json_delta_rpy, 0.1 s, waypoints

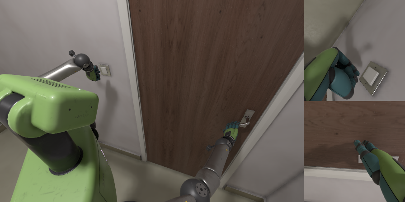R 837 52 924, 75 -25 -61, 45 87 19, 31, tips 56 104 75, 27 147 92, 4 152 103, -18 145 97, -40 125 81. L 153 687 1219, 62 70 -37, 55 -5 83, 0, tips 21 -44 80, 17 -48 125, 6 -44 74, -10 -40 66, -22 -39 60. Camera 202 -253 1670, 25 73 -64, 94 -35 -4

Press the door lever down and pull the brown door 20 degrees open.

{"right": {"position": {"x": -9.0, "y": -13.4, "z": -4.3}, "rotation": {"roll": -0.7, "pitch": 0.8, "yaw": -1.1}, "grip": 0.29, "thumb": {"thumb_x": 0.0, "thumb_y": 0.1, "thumb_z": -0.1}, "index": {"index_x": 0.3, "index_y": -3.4, "index_z": 3.8}, "middle": {"middle_x": 1.0, "middle_y": -2.0, "middle_z": 3.0}, "ring": {"ring_x": 0.9, "ring_y": -3.1, "ring_z": 3.3}, "little": {"little_x": 0.1, "little_y": -2.1, "little_z": 3.8}}, "left": {"position": {"x": 1.3, "y": -0.7, "z": 0.2}, "rotation": {"roll": 0.1, "pitch": 0.0, "yaw": 0.1}, "thumb": {"thumb_x": 0.3, "thumb_y": -0.5, "thumb_z": 0.7}, "index": {"index_x": -0.2, "index_y": -0.5, "index_z": 0.3}, "middle": {"middle_x": 0.0, "middle_y": 0.0, "middle_z": -0.1}, "ring": {"ring_x": -0.1, "ring_y": 0.0, "ring_z": 0.2}, "little": {"little_x": 0.2, "little_y": 0.3, "little_z": 0.2}}}
